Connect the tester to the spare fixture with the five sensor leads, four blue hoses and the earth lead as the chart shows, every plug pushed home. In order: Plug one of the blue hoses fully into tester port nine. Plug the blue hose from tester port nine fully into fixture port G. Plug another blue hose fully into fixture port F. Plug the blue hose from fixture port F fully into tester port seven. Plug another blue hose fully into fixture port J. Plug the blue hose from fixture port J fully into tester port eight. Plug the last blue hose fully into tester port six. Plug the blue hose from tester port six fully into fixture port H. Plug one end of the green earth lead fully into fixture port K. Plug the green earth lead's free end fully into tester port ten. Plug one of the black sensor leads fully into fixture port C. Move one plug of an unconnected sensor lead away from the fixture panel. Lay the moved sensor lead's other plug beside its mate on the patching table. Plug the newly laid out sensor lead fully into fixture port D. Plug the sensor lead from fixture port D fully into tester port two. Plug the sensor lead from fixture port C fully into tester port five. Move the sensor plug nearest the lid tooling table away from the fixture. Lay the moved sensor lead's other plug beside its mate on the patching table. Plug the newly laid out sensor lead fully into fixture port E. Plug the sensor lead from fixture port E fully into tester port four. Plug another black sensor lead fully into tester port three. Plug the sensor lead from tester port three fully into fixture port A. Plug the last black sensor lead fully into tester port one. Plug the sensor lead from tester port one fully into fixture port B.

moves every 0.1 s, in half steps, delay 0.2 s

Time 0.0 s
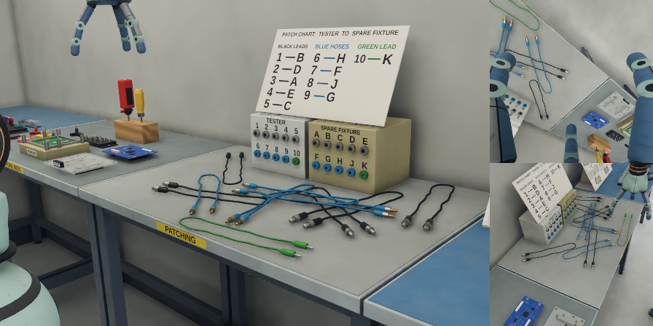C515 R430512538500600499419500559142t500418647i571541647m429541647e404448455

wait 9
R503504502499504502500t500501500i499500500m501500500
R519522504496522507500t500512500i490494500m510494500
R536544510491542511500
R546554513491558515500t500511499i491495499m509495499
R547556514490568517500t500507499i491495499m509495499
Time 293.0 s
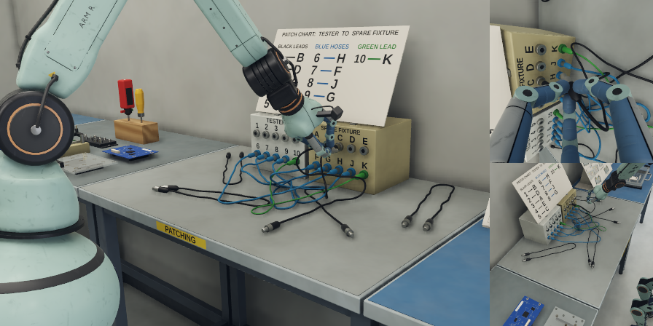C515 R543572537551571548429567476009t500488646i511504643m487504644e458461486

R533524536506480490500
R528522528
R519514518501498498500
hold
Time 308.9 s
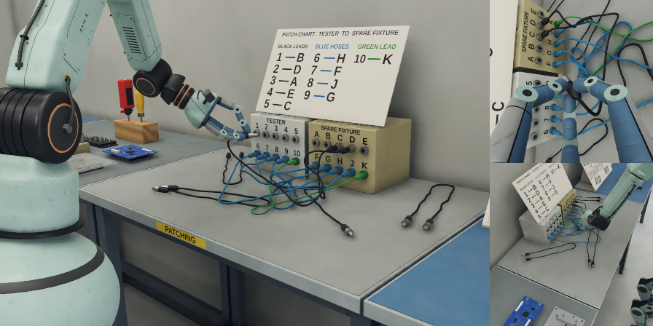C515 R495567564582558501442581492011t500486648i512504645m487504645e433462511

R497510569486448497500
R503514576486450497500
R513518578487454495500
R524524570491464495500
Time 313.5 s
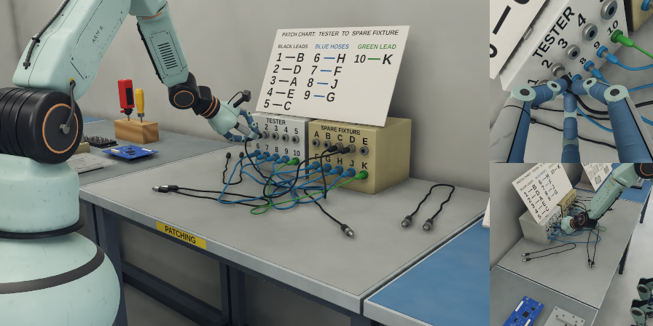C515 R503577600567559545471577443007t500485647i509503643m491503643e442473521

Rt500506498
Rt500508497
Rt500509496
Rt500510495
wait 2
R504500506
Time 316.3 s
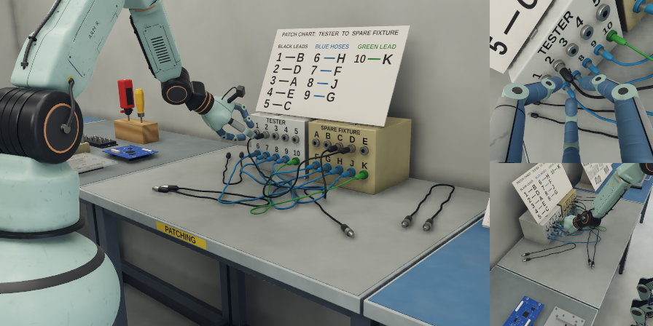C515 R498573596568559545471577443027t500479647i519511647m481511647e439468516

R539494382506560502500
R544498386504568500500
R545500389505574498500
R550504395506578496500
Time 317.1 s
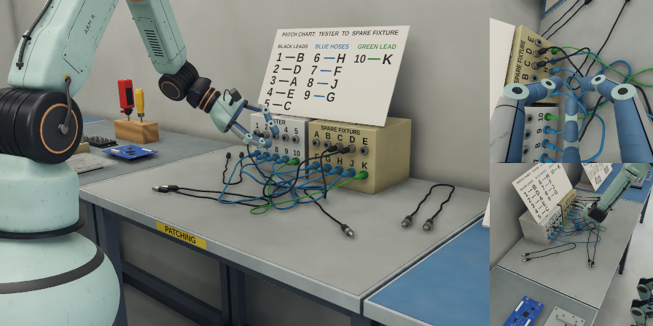C515 R513568548581555480442581493026t500479647i518511647m482511647e441465511

R569528433508578495500
R571528433511574494500
R574528432513572494500
R573532428513570494500
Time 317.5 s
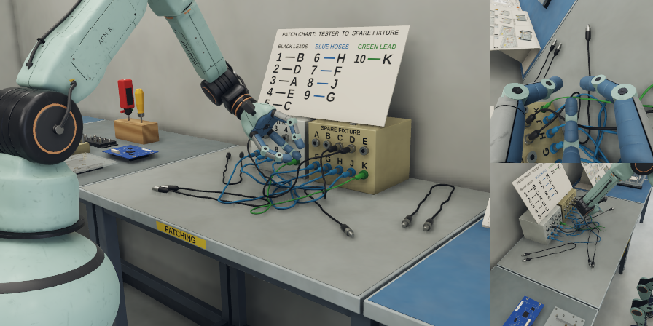C515 R526573531560555442452583529026t500479647i518511647m482511647e454476517

R569536428513562494500
R554540438510548497500
R536540452504534500500
R518538466
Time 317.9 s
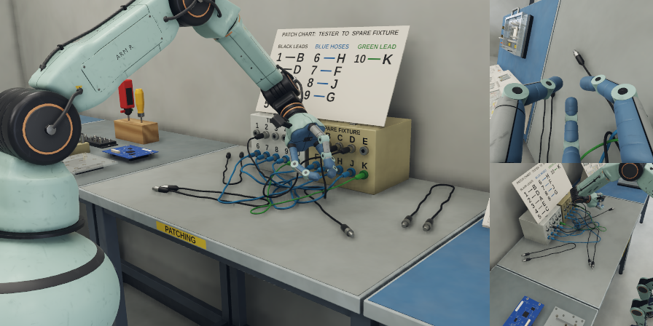C515 R541581515527560425479580556026t500479647i518511647m482511647e472491515

R507532477500504500500
R502518488
hold
hold
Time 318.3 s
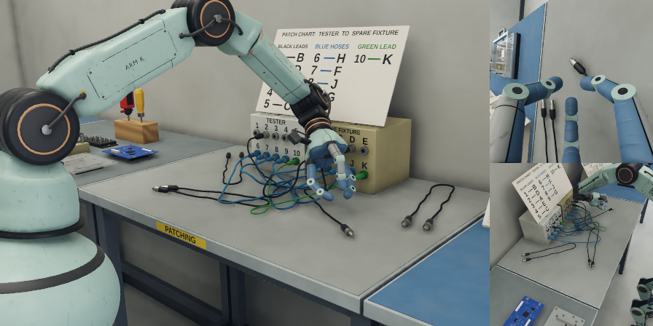C515 R545589507514561422488579560026t500479647i518511647m482511647e479500513

hold
hold
R501508481t500501499i499499499m502499499
R502516462t500501500i499499500m501500500
R503524454500502500500
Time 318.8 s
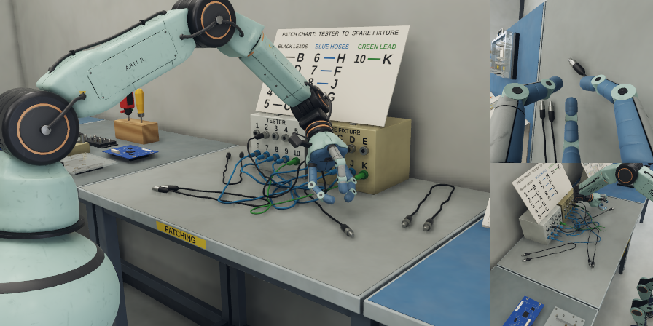C515 R546589506515561422488579560026t500479647i518511647m482511647e480500513

R503530454
R501532464
R501530477
R500534489
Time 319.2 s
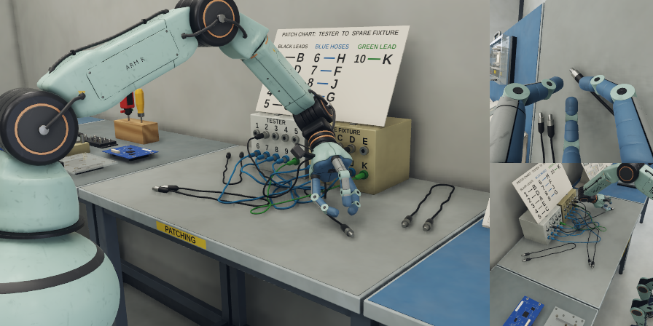C515 R546595497514561422488579560025t500480646i518510647m482510647e482499510

R499534497
R500522500
Ri501504501m499503501
Rm499505501
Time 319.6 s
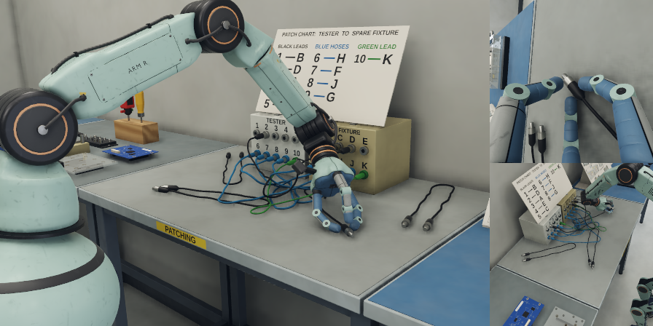C515 R546601494514561422489579560022t500480646i517507646m483507646e484503509

Rm498506501
Rt500509500i489499500m511498500
Ri482494492m518494492
hold
Ri488499494m512499494
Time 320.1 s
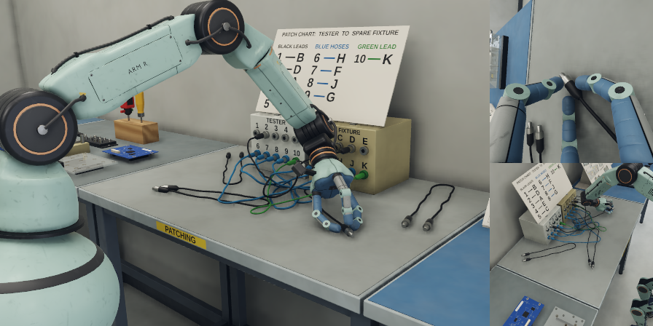C515 R546602494514561422489579560019t500481647i516504645m484505645e484503509

Rt500505499i488501495m512500495
Rt500507499
Rt500508498i488500495
hold
hold
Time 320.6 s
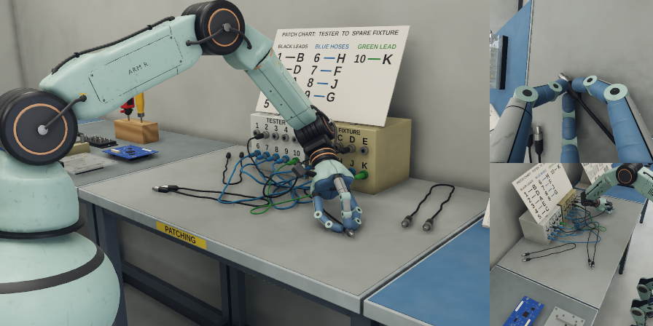C515 R546602494514561422489579560009t500487648i512503645m488503645e484503509

hold
R500490500
R500474500
R499456502
R498448506t500496499
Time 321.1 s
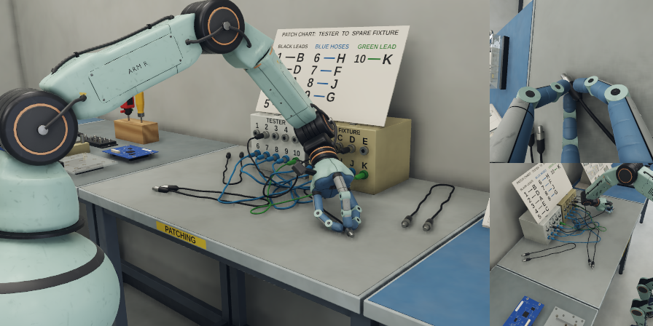C515 R546601494514561422488579560008t500490647i512505645m488504645e484503509

R500466506t500494498
R499490502t500493498
Rt500497499
Rt500502501
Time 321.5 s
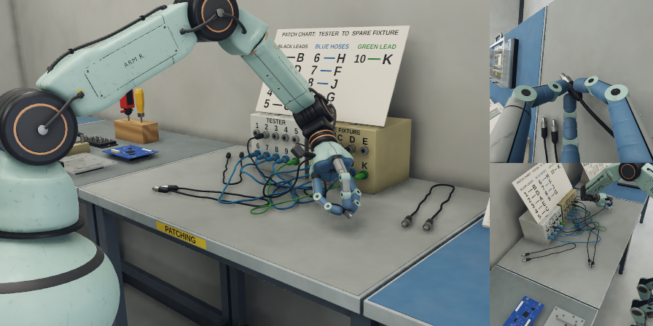C515 R546592495514562422488579560011t500486646i512504645m488504645e481497508

R500494500
R499468502
R496440505500498500500
R483428517496482499500
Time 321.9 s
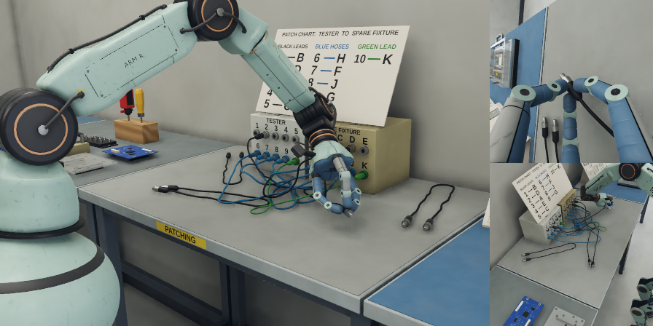C515 R546591495514561422488579560010t500487646i512504645m488504645e481497508

R467432530493466497500
R456446541488454498500
R451464543487450501500
R453476544488450504500
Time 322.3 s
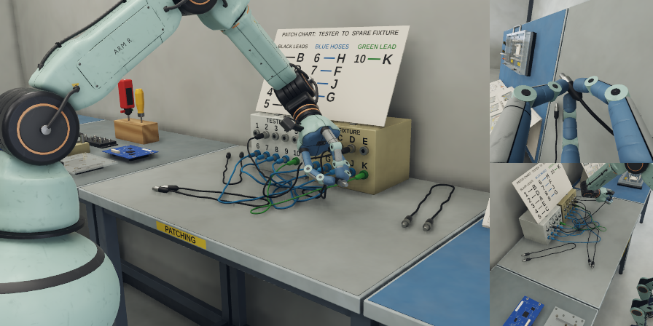C515 R542576500529558424479581555010t500487646i512504645m488504645e473484507

R453480544488448504500
R454482542488448504500
R456482541490448505500
R458482542492446503500
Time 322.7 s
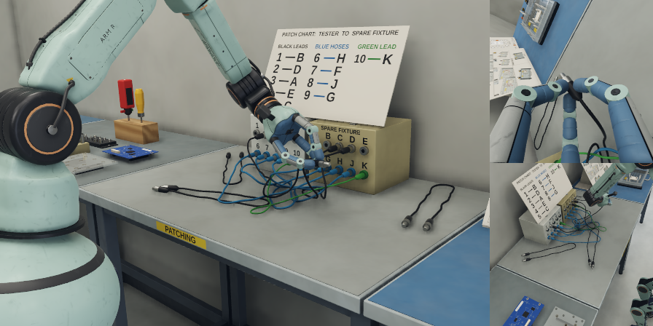C515 R532571510556552436459585534010t500487646i512504645m488504645e459473508

R460484542494446504500
R463486546496446505500
R470490550496448505500
R473494558496446505500
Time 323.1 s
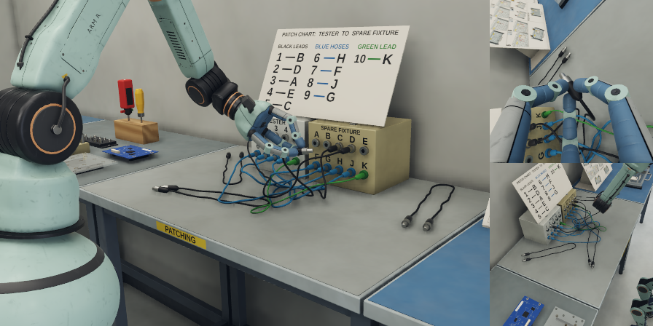C515 R523567520576551461448585509010t500487646i512504645m487504645e448464505

R477498564496446505500
R482504568496446505500
R485508571496446505500
R487508577496448505500
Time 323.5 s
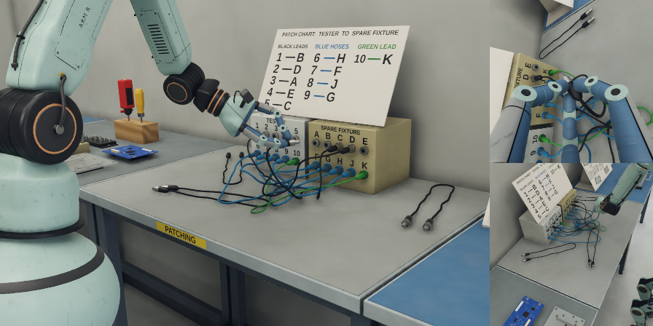C515 R518566534584553492446583484010t500487646i512504645m487504645e442459500

R488508581494448504500
R489508584494448504500
R493510585495452502500
R501514584494458500500
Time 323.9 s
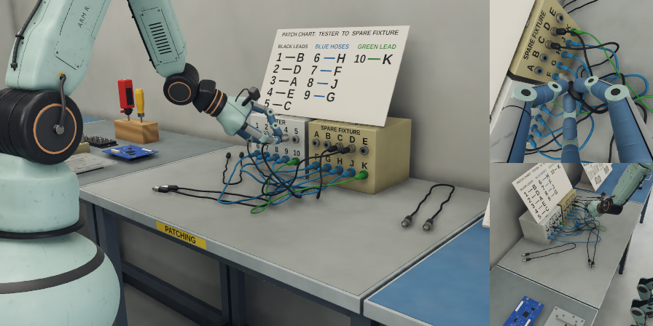C515 R514568553579557522454579460010t500487646i512504645m488504645e441458500

R509520583494464500500
R521524573496476500500
R531526559498484499500
R532524545
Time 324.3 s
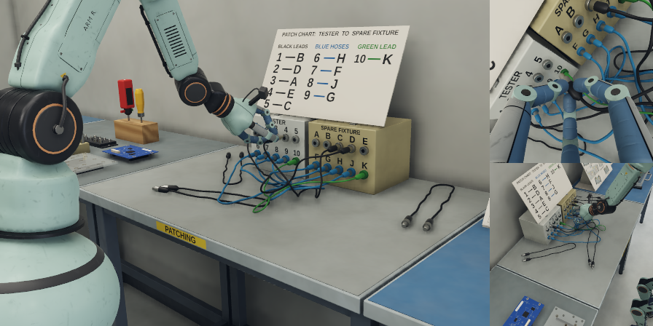C515 R514572571569559541468576444010t500487646i513504645m488504645e444461504

R528520528502498501500
R516512515
hold
R502498501
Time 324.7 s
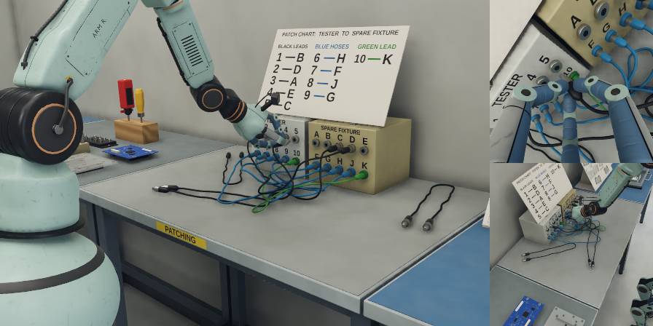C515 R520577580567559544471576442010t500487646i513504645m488504645e450468510

hold
hold
hold
hold
hold
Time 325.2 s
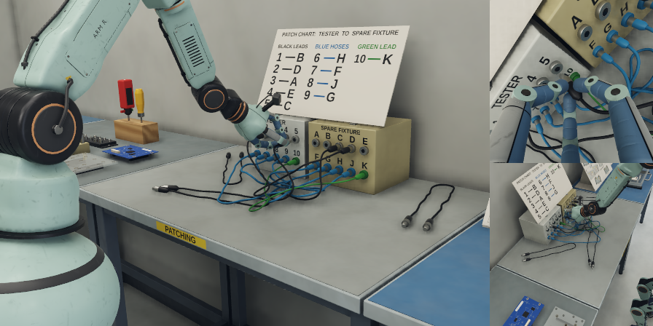C515 R520577580567559545471576442010t500487646i513504645m488504645e450469511

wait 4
R509496505500502500500
R513492510
R511496511497502501500
R506502507
R502506505500500500500
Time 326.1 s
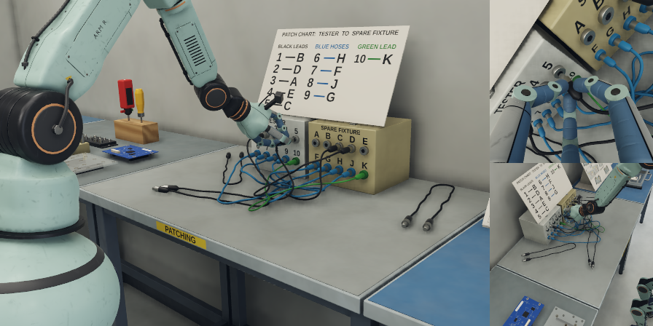C515 R522576581568559544470576443010t500487646i513504645m488504645e450469511

R500506504
R502504505
hold
R503500503
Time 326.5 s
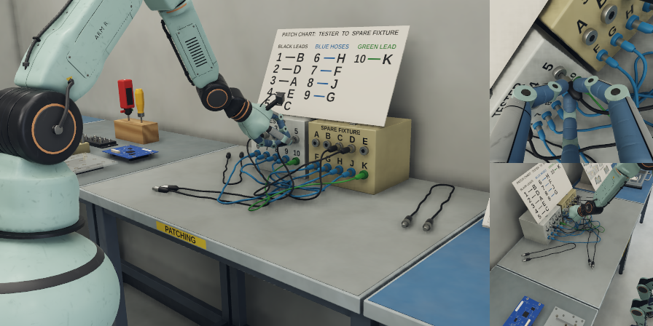C515 R523577582568560543470576442010t500487646i513504645m488504645e451470512

hold
R503500503
hold
hold
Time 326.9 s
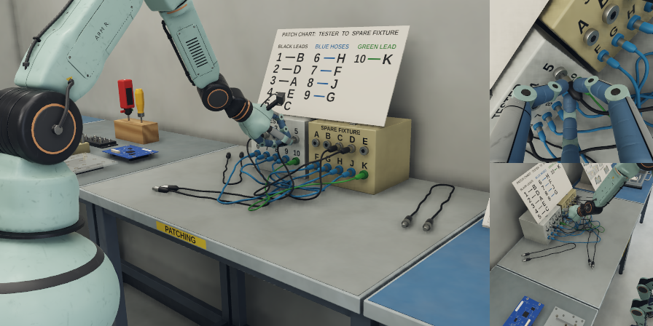C515 R523577583568560543470576442010t500487646i513504645m488504645e451470512

R507498505
R510498508
R508500507
hold
hold
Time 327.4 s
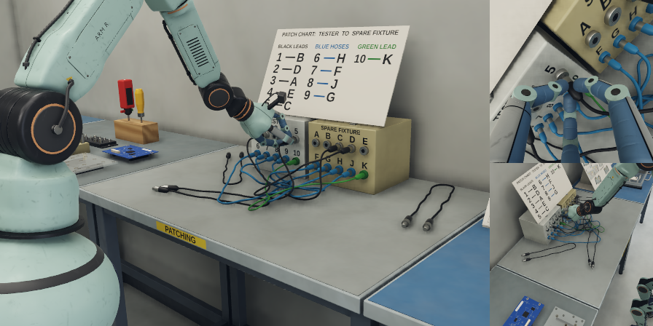C515 R524577584567560543470576442010t500487646i513504645m488505645e452471512

R503500503i494499497m506498497
R500500500i499500500m501500500
R497500497t500498500i502501500m498501500
R496500494t500495500i503502500m497502500
R489500489501498498500t500495500i503502500m497502500
R486502486503496499500
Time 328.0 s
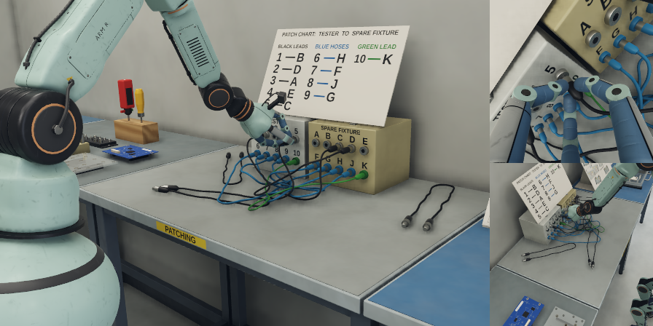C515 R524577583568560543470576442012t500487646i514505646m487505646e451470512

R490502492t500497500i501502500m499502500
Ri501502500m499502500
Ri501503501m499502501
Rm499502501
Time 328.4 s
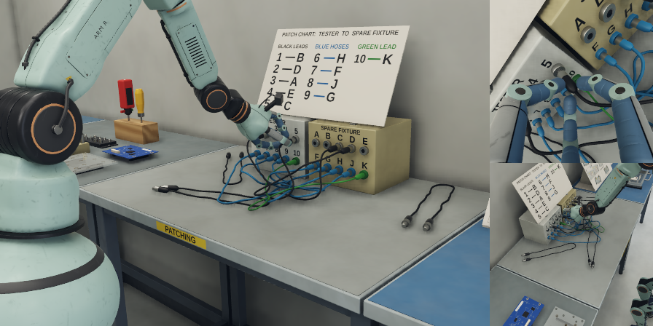C515 R522577581567559545471577443020t500482646i517507646m484507646e451469511

Rt500506501i490496501m510496501
Rt500506500i481490489m519490489
Rt500505500i481490489m519489489
Ri482490488m518489488
Rt500503500i481493487m519492487
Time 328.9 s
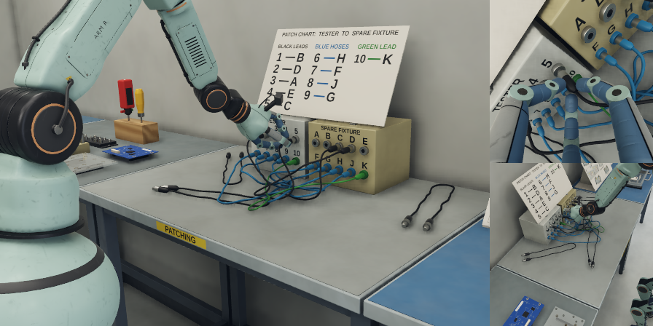C515 R522577581567559545471577443010t500484647i511506646m490506646e451469511

Rt500504499i480494487m519494487
Rt500506498i480495487
Rt500508497
Rt500509496
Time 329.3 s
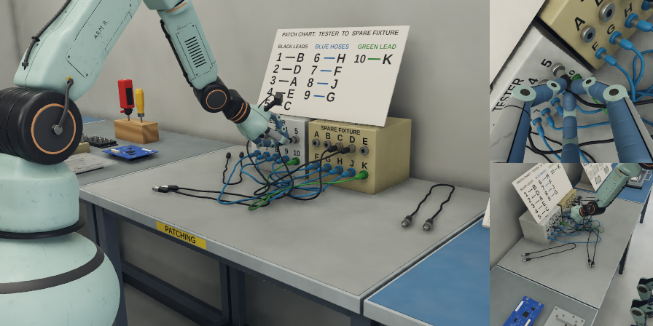C515 R522577581567559545471577443006t500486647i509503644m492503644e451469511

Rt500510495
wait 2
R505500504
R510500508
R513500511
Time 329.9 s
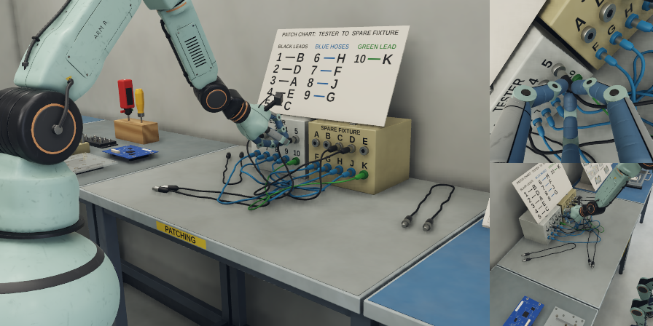C515 R522577581567559545471577443005t500487647i509504644m492503644e451469511

R516500515
R518500515
R516502515t500497502
Rt500494503
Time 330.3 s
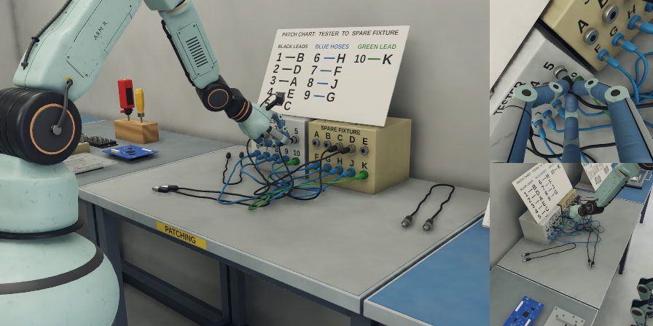C515 R523577582567559545471576442005t500489646i509506644m491505643e451470511

Rt500492503
Rt500494502
R512498513t500498500
R512498513501500498500t500503499
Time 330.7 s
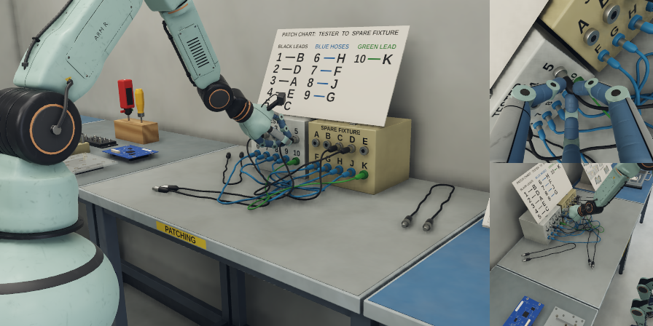C515 R523578583567560545471576442009t500482648i509505643m491505643e452470512

hold
hold
R508498507t500495499i501501501m499501501
R503500503i512507504m487507504
